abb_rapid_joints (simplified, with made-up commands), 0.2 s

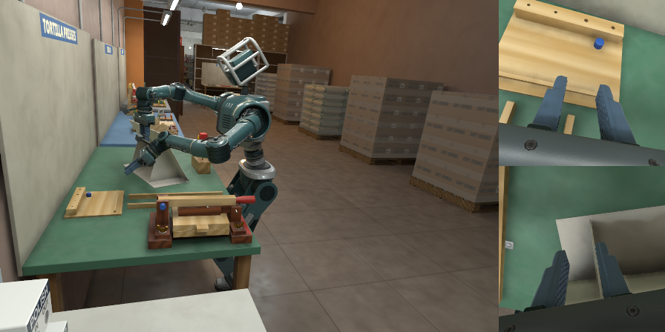R joints 104 1 -98 63 -74 90 31, 515 36 1034, 0 0 -100, 49 -87 0, 30. L joints 67 50 -80 109 -151 65 71, 582 218 935, 76 2 -65, 4 -100 1, 32. Torso joints 391. Base. Camera 491 1603 1387, -30 -91 -29, -96 28 8
T_ROB_R: MoveAbsJ [104.0,1.2,-98.3,62.9,-73.8,89.5,31.4], v10, fine, tool0;
T_ROB_R: g_MoveTo 29.5;
T_ROB_L: MoveAbsJ [67.4,50.5,-79.7,108.9,-151.4,65.3,71.3], v10, fine, tool0;
T_ROB_L: g_MoveTo 32.5;
Set_torso [391.2];
Set_base [0.0,0.0,0.0];

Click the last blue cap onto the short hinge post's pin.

T_ROB_L: MoveAbsJ [66.7,44.0,-79.9,98.5,-152.3,61.5,69.5], v300, fine, tool0;
Set_base [0.0,0.1,0.0];
